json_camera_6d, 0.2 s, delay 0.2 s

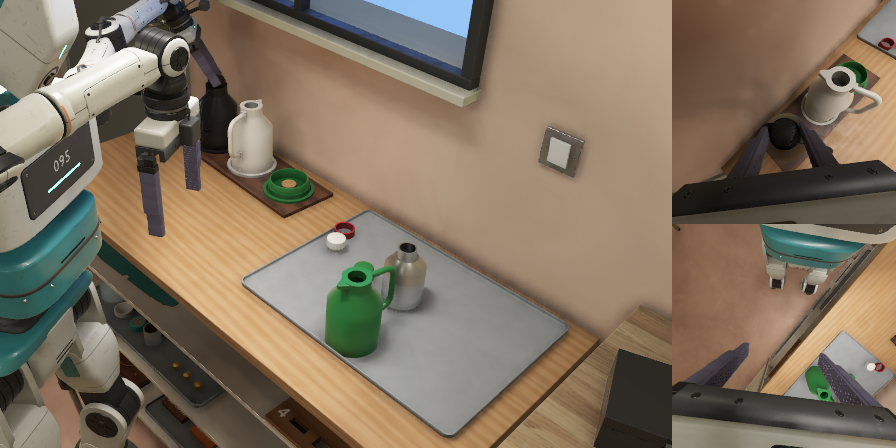R -259 -31 1185, -5 81 58, 25 -55 80, 128. L -342 -418 2085, 43 71 56, 10 58 -81, 57. Base. Camera 1107, 5 -81 -58
{"right": {"position": [-0.259, -0.031, 1.185], "rotation": [-0.966, -0.187, 0.177, 0.252, -0.550, 0.796], "gripper": 0.128}, "left": {"position": [-0.342, -0.418, 2.085], "rotation": [0.897, -0.404, -0.179, 0.101, 0.581, -0.807], "gripper": 0.057}, "base": [0.000, 0.000, 0.000]}

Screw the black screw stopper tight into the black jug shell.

{"right": {"position": [-0.259, -0.031, 1.185], "rotation": [-0.966, -0.187, 0.177, 0.253, -0.550, 0.796], "gripper": 0.128}, "left": {"position": [-0.342, -0.418, 2.085], "rotation": [0.801, -0.593, 0.081, 0.466, 0.533, -0.706], "gripper": 0.057}, "base": [0.000, 0.000, 0.000]}
